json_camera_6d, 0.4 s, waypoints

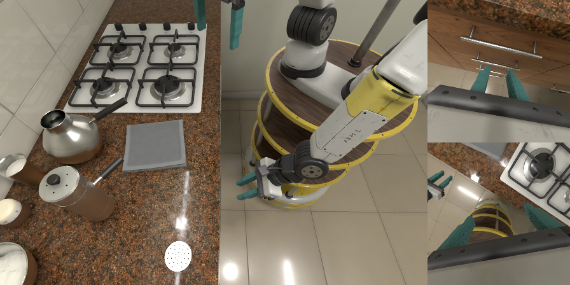R 9 -282 553, 2 53 84, -69 -60 40, 110. L 90 156 701, -56 44 70, 1 -84 54, 36. Camera 881, -2 -54 -84
{"right": {"position": [0.009, -0.282, 0.553], "rotation": [-0.721, 0.594, -0.356, -0.693, -0.601, 0.399], "gripper": 0.110}, "left": {"position": [0.090, 0.156, 0.701], "rotation": [-0.831, -0.309, -0.463, 0.014, -0.843, 0.538], "gripper": 0.036}}

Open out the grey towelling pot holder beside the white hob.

{"right": {"position": [0.010, -0.282, 0.553], "rotation": [-0.721, 0.593, -0.358, -0.693, -0.602, 0.398], "gripper": 0.110}, "left": {"position": [0.085, 0.110, 0.627], "rotation": [-0.831, -0.304, -0.465, 0.014, -0.848, 0.530], "gripper": 0.036}}
